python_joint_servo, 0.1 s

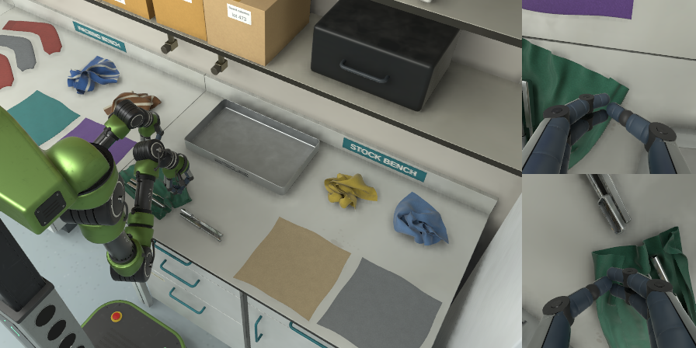R joints -28 2 114 -33 -91 -129, 473 -78 52, 0 0 -100, -86 51 0, 0, tips 0 -5 142, 12 6 144, -12 7 144. L joints -14 10 104 -11 -76 -165, 570 116 59, 0 0 -100, 100 3 0, 0, tips 0 6 142, 12 -8 144, -12 -7 144. Torso joints 696. Base. Camera -282 -909 1437, 53 35 -77, 54 -84 -1
right.servo_j([-0.496, 0.028, 1.984, -0.583, -1.594, -2.252])
right.gripper.move(0.000)
right.move_thumb(0.000, -0.005, 0.142)
right.move_index(0.012, 0.006, 0.144)
right.move_middle(-0.012, 0.007, 0.144)
left.servo_j([-0.250, 0.178, 1.823, -0.184, -1.324, -2.879])
left.gripper.move(0.000)
left.move_thumb(0.000, 0.006, 0.142)
left.move_index(0.012, -0.008, 0.144)
left.move_middle(-0.012, -0.007, 0.144)
torso.move(0.696)
base.move(0.000, 0.000, 0.000)

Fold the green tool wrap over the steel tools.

right.servo_j([-0.499, 0.022, 1.968, -0.590, -1.586, -2.225])
right.gripper.move(0.008)
right.move_thumb(0.000, -0.013, 0.145)
right.move_index(0.012, 0.012, 0.146)
right.move_middle(-0.012, 0.013, 0.146)
left.servo_j([-0.249, 0.178, 1.793, -0.179, -1.295, -2.882])
left.gripper.move(0.005)
left.move_thumb(0.000, 0.013, 0.146)
left.move_index(0.012, -0.012, 0.147)
left.move_middle(-0.012, -0.012, 0.147)
